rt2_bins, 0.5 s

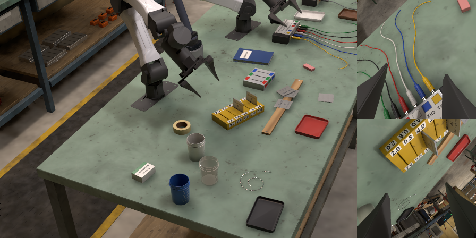R 301 -314 122, 71 9 -69, 39 77 51, 75. L 285 299 106, 84 -9 -54, -44 -69 -57, 75. Camera 1141 -1483 1016, -52 63 -58, 80 60 -7

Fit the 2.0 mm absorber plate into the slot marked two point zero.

0 132 146 125 114 138 133 72 128 128 128 128 128 128 0
